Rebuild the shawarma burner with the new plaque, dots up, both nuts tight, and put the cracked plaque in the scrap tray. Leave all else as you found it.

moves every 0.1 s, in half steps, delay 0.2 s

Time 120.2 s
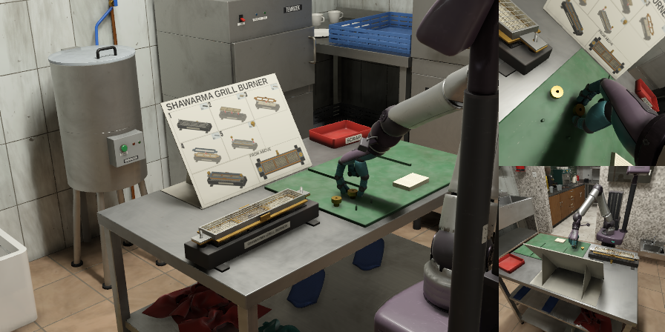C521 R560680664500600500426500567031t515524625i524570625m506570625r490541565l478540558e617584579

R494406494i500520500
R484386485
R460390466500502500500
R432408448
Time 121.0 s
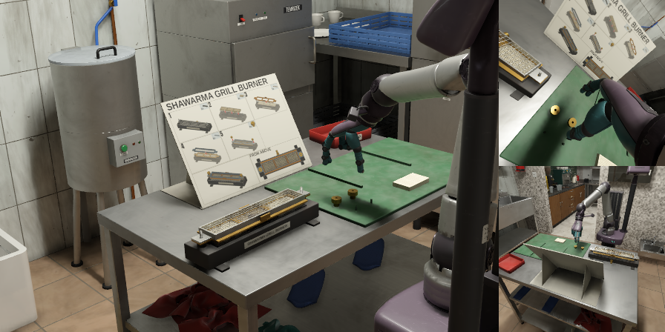C521 R551658658500600501426499568087t515496625i524597626m506598625r490541566l478539559e607579564

R388498413500504500500
R386498414500504500500
R386500414501504502500
R386500414501504502500
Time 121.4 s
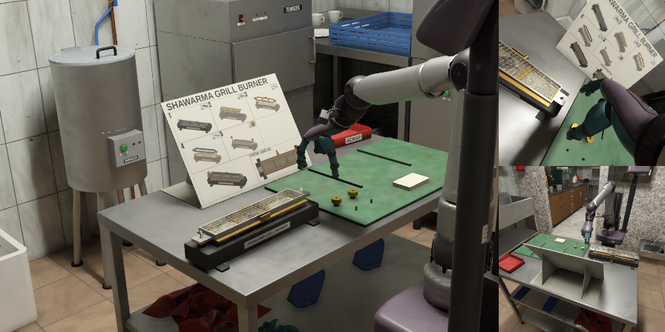C521 R534656645501600500428500569087t515496625i524597626m506598625r490541566l478539559e601577557

R386500414501504502500
R386500414500504500500
R389506417500504500500e486506550
R397514422501504502500e481508558
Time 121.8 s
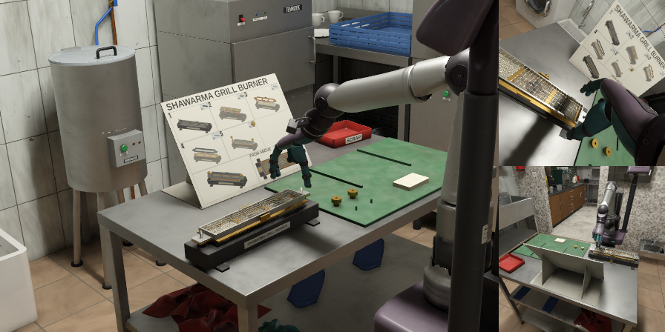C521 R516656632501600500429500571087t515496625i524597626m506598625r490541566l478539559e598577556

R418528438499504503500e477510555
R443536455e476510545
R469532473
hold
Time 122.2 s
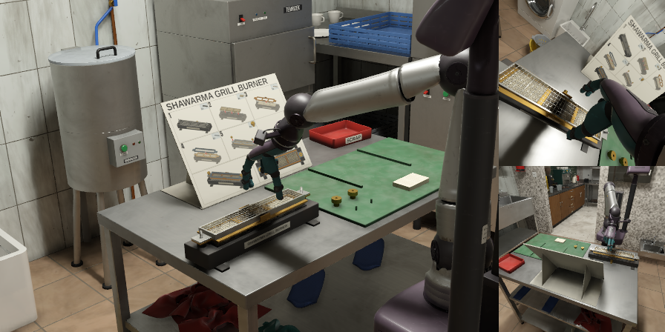C521 R500658620501600500431500572087t515496625i524597626m506598625r490541566l478539559e596578564

hold
hold
hold
hold
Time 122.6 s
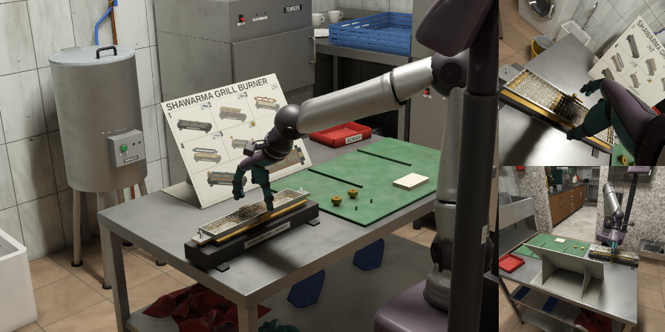C521 R495662616500600500431500573087t515496625i524597626m506598625r490541566l478539559e594579568

hold
hold
R503498501
R503498503
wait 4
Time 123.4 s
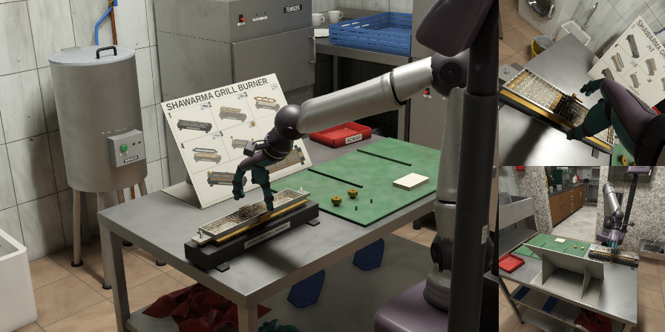C521 R495662617500600500431500573087t515496625i524597626m506598625r490541566l478539559e594579568

R502514499
R502530499
R502542499
R501542497
R503530497
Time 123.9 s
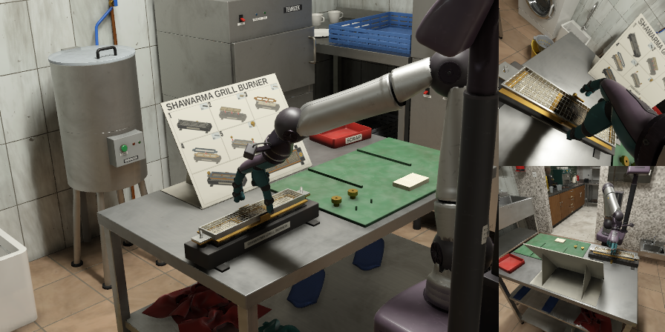C521 R495665617500600500431500573087t515496625i524597626m506598625r490541566l478539559e593579568

hold
hold
Rt500505500i500495500m500494500
R502500499t500511500i500489500m500488500
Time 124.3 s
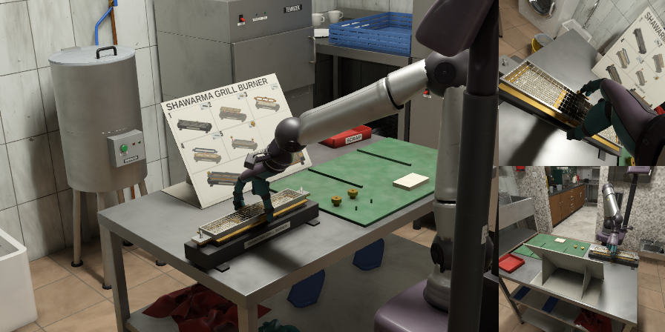C521 R495669617500600500431500573087t515496625i524597626m506598625r490541566l478539559e592580570

Ri500489500m500488500
Rt500509500i500489500m500488500
Rt500505500i500498500m500497500
Rt501522499i499492500m500491498r500500498l501501498
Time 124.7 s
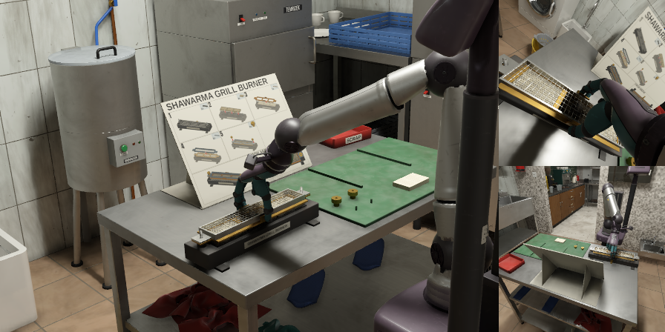C521 R495670617500600500431500573071t515503625i524589625m506589625r490541566l478539559e592580570

Rt502538495i499484499m500484497r500500497
Rt503541493i498481499m499481496r500500497l501500497
Rt503542492i498478498m499478496r500500497l500500498
Rt503542492r500500497l500500498
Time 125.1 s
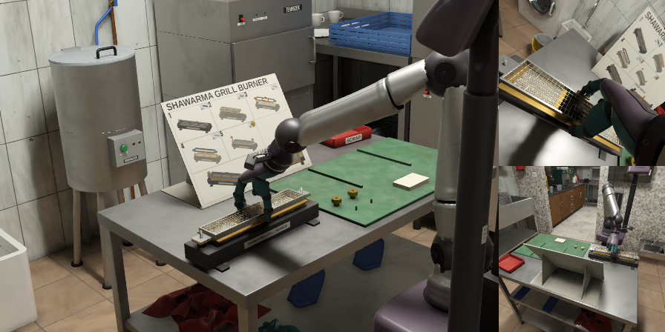C521 R495670616500600500431500573068t515505625i524588625m507588625r490541563l479540558e592580570

Ri499478498r500500497l500500498
Rr500500497l501501498
hold
Rr500501497l500501498
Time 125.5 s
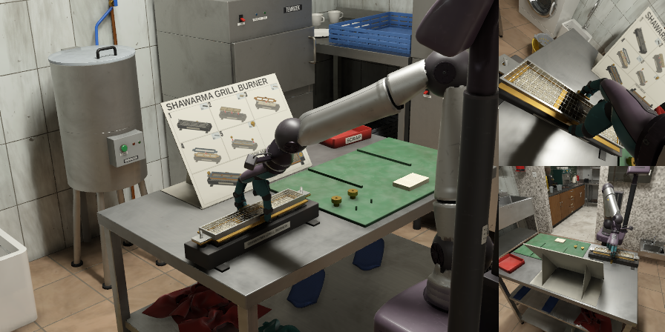C521 R495670616500600500431500572068t515505625i524588625m506588625r490540560l479540555e592580570

hold
R503496501
R502488499r500501499l500501498
R502480499
R502470499
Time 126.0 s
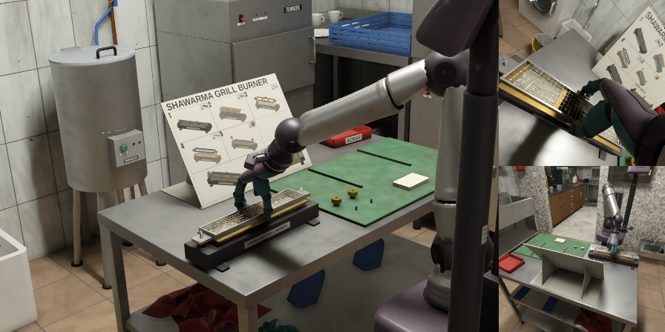C521 R495670616500600500431500573068t515505625i524588625m506588625r490541557l478541552e592580571

R502462499r499501499
R502458499
R502450499
R502444499
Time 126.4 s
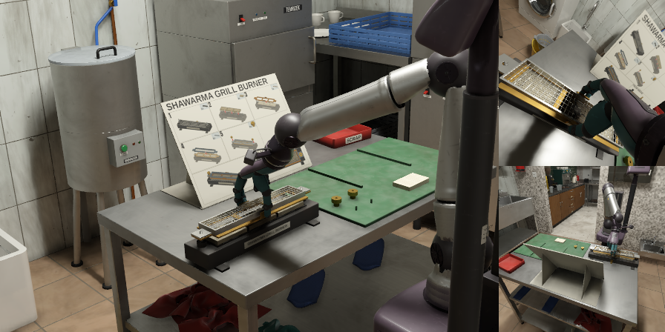C521 R495666616500600500431500573068t515505625i524588625m506588625r490542556l478542551e593580569

R502442499
R502456499
R503472501500502500500
R502486499
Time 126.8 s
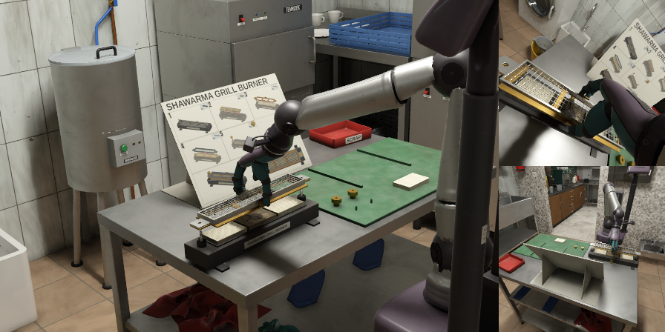C521 R495659617500600500431500573068t515505625i524588625m506588625r490543556l478542551e594579566

hold
hold
hold
hold
